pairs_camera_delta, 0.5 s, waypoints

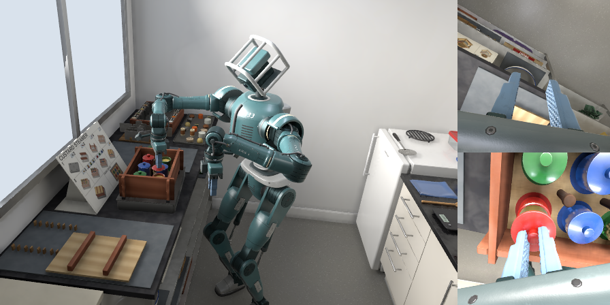R -312 52 1751, -7 89 44, -37 -43 82, 14. L -59 133 1426, -6 89 44, 20 45 -87, 34. Base. Camera 1838, 6 -90 -44

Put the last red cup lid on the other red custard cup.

R: position x=-2 y=+25 z=+12 rotation rx=+0.4 ry=+0.5 rz=-1.0 grip=-14 | L: position x=+0 y=+0 z=+0 | base forward=+0 left=+0 turn_left=+0.0
